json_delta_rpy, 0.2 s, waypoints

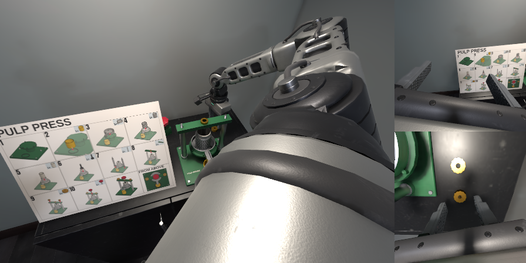R 301 -553 58, 0 0 -100, 90 -43 0, 54. L 425 150 423, 69 -61 -39, -72 -63 -30, 110. Base. Head -57 47. Camera 83 -67 556, 37 -57 -73, -84 -54 0

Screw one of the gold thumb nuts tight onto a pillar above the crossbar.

{"right": {"position": {"x": -0.4, "y": -0.1, "z": -1.2}}, "left": {"position": {"x": -0.1, "y": 0.0, "z": 0.0}}}
